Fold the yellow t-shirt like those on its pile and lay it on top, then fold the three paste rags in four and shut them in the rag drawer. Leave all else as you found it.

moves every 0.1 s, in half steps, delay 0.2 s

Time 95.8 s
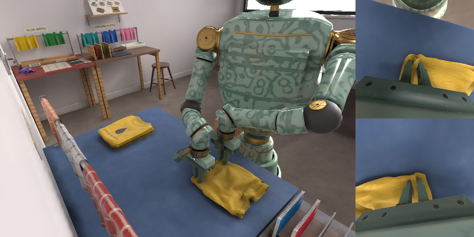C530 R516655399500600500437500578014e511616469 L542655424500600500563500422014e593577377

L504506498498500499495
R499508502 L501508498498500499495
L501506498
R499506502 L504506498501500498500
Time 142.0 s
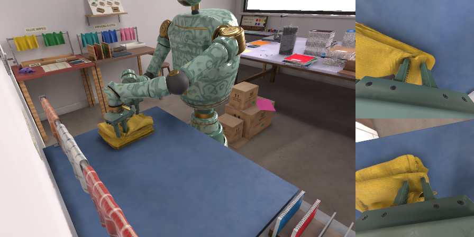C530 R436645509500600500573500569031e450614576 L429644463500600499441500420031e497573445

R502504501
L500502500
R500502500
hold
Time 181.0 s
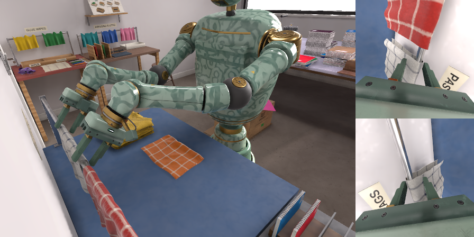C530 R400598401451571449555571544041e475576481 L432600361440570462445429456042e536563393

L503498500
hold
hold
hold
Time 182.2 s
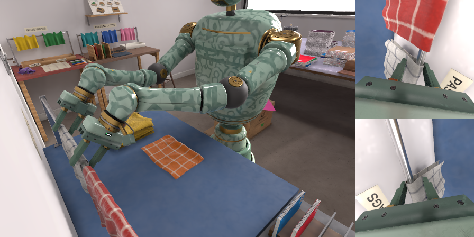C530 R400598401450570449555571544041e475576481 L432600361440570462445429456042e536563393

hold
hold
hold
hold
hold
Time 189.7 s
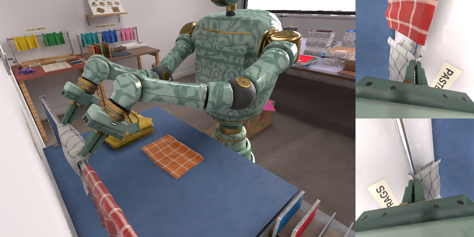C530 R404589405450570449555571544003e476580482 L437591365440570462445429456003e542562388

R523454520 L523452520
R523452520 L524452518500502500500
R522450517500500500500 L521448518
R522444517499500502500e487490502 L522442517
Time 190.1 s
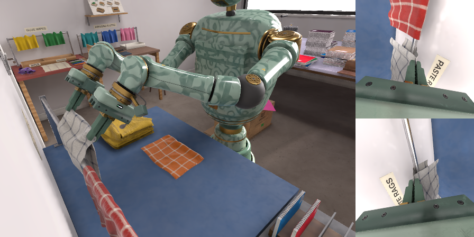C530 R409579409450570449555571544003e476581482 L441581369439571463445429456003e546558384

R520440517e483486504 L521440518500500500500
R520438517499500502500 L520440517499500502500
R520440517 L521440516
R521446516 L521444516499500502500
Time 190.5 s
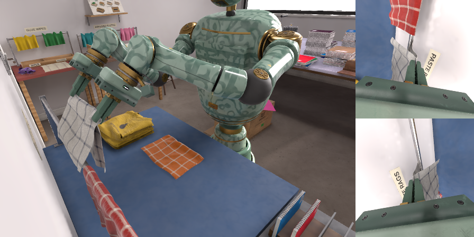C530 R414565414449569449554572543003e474578483 L447567373439570463445429456003e547553382

R522452517499500502500 L521454518
R523460520 L523462520499500502500
R524476521e487500512 L526476522
R527488521e486508517 L528488522
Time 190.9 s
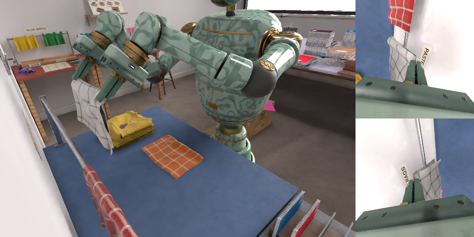C530 R419556417448568448554573542003e471575483 L451558377438569463446428457003e549549380

R531500525 L531498525501500498500
R533508529501500498500 L535506527
R538512530503500497500 L538514530503500497500
R541518533 L541522533
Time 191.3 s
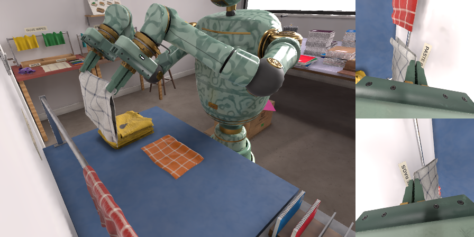C530 R425554422448568448554573542003e469578487 L457556381438569463446428457003e553548378

R542528534503500497500 L542528534501500496500
R541534533e480526541 L541532533501500496500
R524522521e485514529 L526522522
R509508508e495502509
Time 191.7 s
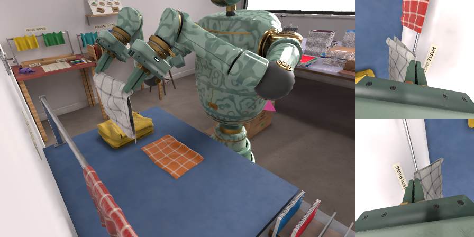C530 R434559429449569449555572543003e465584494 L466561389439570463445429456003e558550375

hold
R500500500
hold
hold
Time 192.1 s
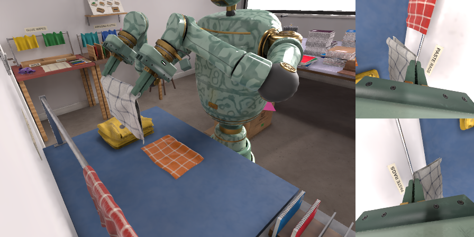C530 R436561431450570449555571544003e465584496 L468563390440571464444430456003e559550375

hold
hold
hold
hold
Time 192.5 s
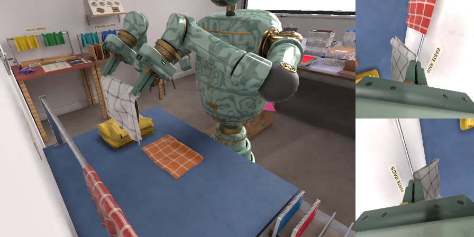C530 R436561431450570449555571544003e465584495 L468563390439571464444430456003e559550375

hold
hold
hold
hold
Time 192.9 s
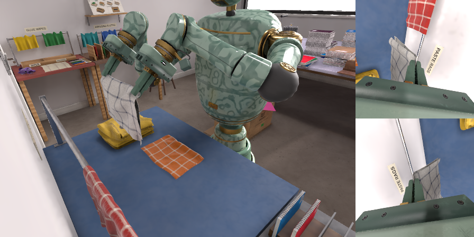C530 R436561431450570449555571544003e465584496 L468563390439571464444430456003e559550375

hold
hold
hold
hold
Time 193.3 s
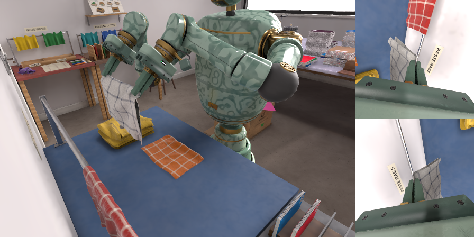C530 R436561431450570449555571544003e465584495 L468563390439571464444430456003e559550375

hold
hold
hold
B500502500
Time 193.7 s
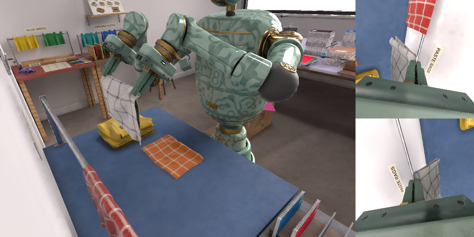C530 R436561431450570449555571544003e465584495 L468563390439571464444430456003e559550375

B497507500
B494514500
R506496500500500500500 B491523500
B488530500
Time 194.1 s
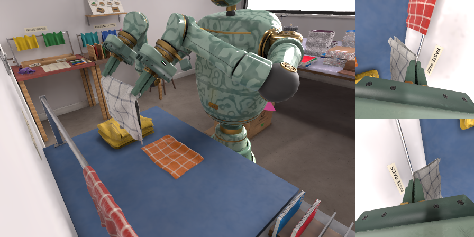C530 R438561430450570449555571544003e468584494 L470563389440571464444430456003e562550373

B486536499
B485541499
B484543500
B482544500
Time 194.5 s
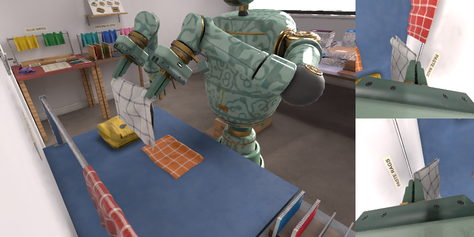C530 R451561422450570449555571544003e482584485 L483563382439571464444430456003e576550365

B483543499
B485540499
B486536500
B488530500
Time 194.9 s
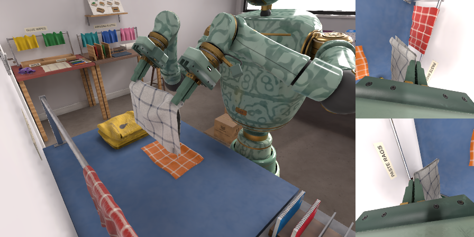C530 R469561412450570449555571544003e500584475 L501562372439571464444430456003e593550355

B491523500
B494515500
hold
hold
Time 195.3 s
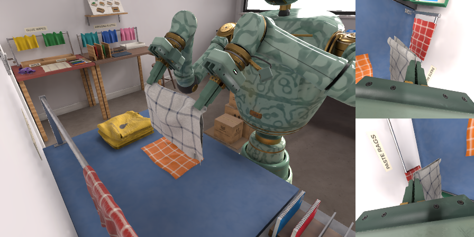C530 R481561405450570449555571544003e509584470 L512562365439571464444430456003e603550349

hold
hold
hold
hold
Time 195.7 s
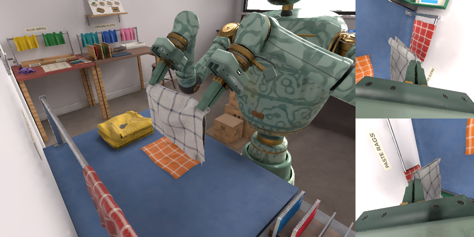C530 R480561405450570449556571543003e510584470 L512563365439571464444430456003e603550349

hold
hold
hold
hold
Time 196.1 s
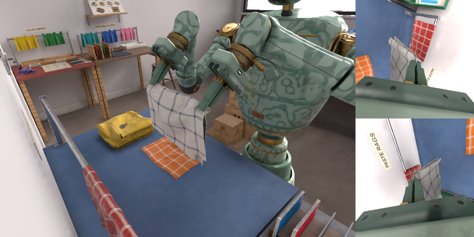C530 R481561405450570449555571544003e509584470 L513563365439571464444430456003e603550349

hold
hold
hold
hold
hold
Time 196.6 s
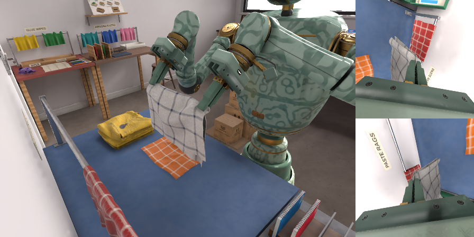C530 R481561405450570449555571544003e509584470 L513563365439571464444430456003e603550349

R507524482 L506522484
R513550466 L513548466
R516558461 L517556459
R516556463 L515554465
R512556471e548534494 L511554472
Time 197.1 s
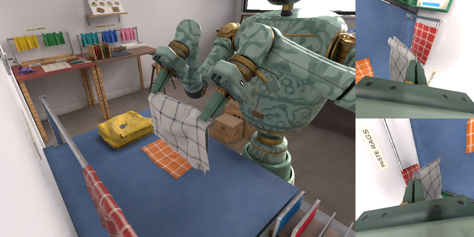C530 R483569399450570449556571544003e520591466 L515571359439571464444430456003e608556347

R511556475e538530502 L511554475
R511556478e522526511 L511554478499498502500
R514554481500498500500e517526514 L511554481
R512554486e524526513 L510552485
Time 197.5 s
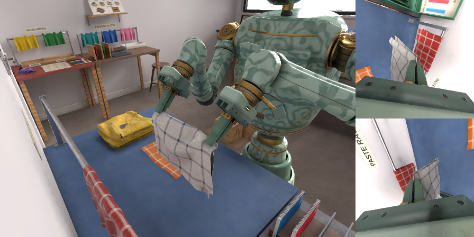C530 R485582393450570449556571543003e528598466 L517584353439571464445430456003e615564347

R509552489e531526511 L511552491
R509554492e532526512 L511552494
R508554497e529526515 L510552495
R511552502 L510552501
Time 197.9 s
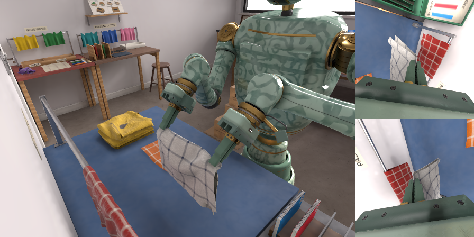C530 R487594390451570449556571544003e534603468 L519596350439570463445429456003e620570347

R512552508501500498500 L512554508500500497500
R518552513504500498500 L518554513501500496500
R524554518504500495500 L524554518504500495500
R529552525504500495500e525528532 L529552525504500495500
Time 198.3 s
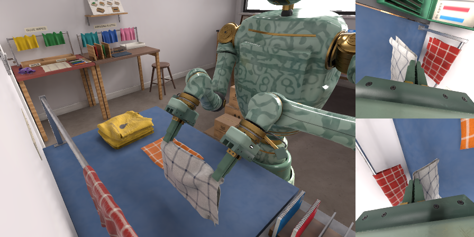C530 R490606391451572450556569545003e540609473 L522608351440572464444430456003e623575348

R530550526e524526537 L530550526503500497500
R532546528503500497500e528524535 L532546528503500497500
R535542527503500497500e526522534 L533542526503500497500
R535540527503500497500e506522542 L537538527503500497500
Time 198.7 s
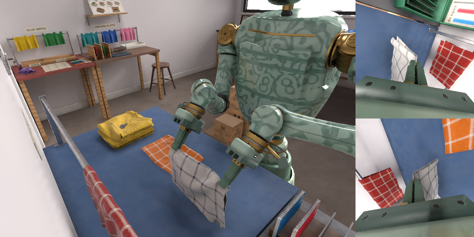C530 R497618397453574451558567546003e546615480 L529619357442574465442433454003e628580350

R536538529503500497500e500520545 L538536530503500497500
R539536531e517520541 L539536531
R539536531503500497500e530518539 L539536531501500496500
R538538530e531514538 L538538530
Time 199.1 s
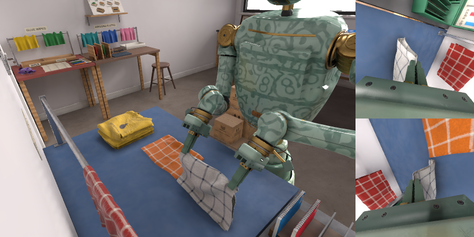C530 R505626403455575453559565547003e549620490 L537627363444576467441435453003e633583351

R536538529503500497500e531512538 L536540529503500497500
R538540530503500497500e529512536 L536540529503500497500
R538542530504500495500 L536540529503500497500
R536542529 L538542530504500495500
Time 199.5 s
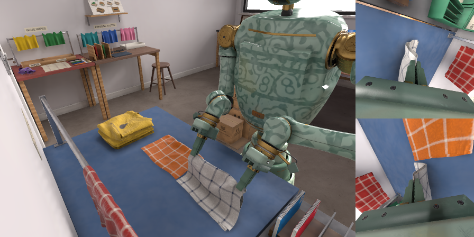C530 R513635410456577454561563548003e556623498 L545636370445577468439437452003e638587353

R538538530503500497500 L538540530
R539536531503500497500e545504534 L539536531503500497500
R539536531503500497500 L539534531503500497500
R541532533503500497500 L541532533501500496500
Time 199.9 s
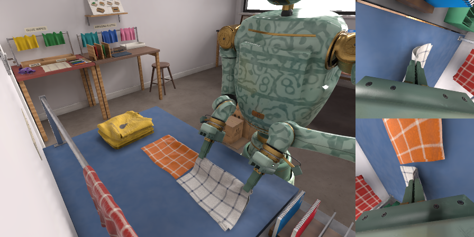C530 R522644417458579456562560550003e565624506 L554645377447579470438440450003e643590355

R542530534503500497500 L542530534501500496500
R542528534503500497500 L542528534503500497500
R542526531503500497500 L541526533503500497500
R525516519 L527516521e510502504
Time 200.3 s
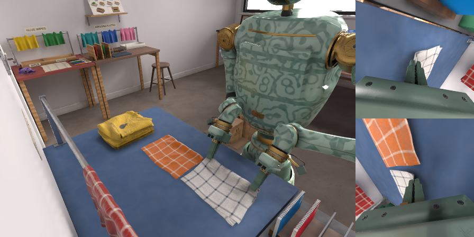C530 R532651425460581457564558551003e572624515 L564653385450581471436442449003e648594358

R508504507
hold
hold
hold
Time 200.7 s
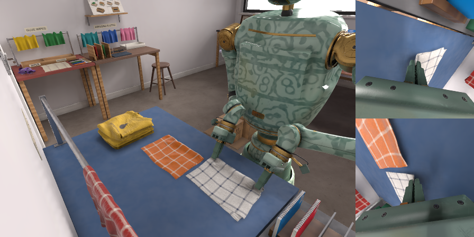C530 R534653427461582458564557551003e575623518 L566654387450582471436443449003e650594359

R500500500500500500519 L500498500500500500519
hold
L500500500
hold
